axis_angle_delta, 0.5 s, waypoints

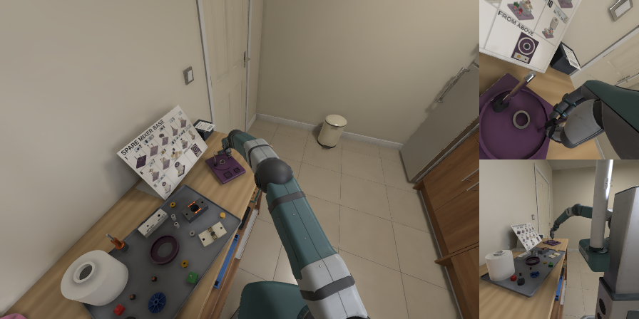R 736 408 72, 10 -3 -99, 81 59 6, 9, tips 15 34 124, 24 58 125, 6 57 125. Base. Camera 19 190 780, 69 15 -71, 21 -98 0

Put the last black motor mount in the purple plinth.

position: 0.0 0.0 -2.6; rotation: -0.43 -0.69 -0.58 0.2; gripper: 0.0; thumb: 0.1 0.7 -0.2; index: -0.1 -0.3 -0.1; middle: 0.0 -0.3 -0.2
base: 0.0 0.0 0.0
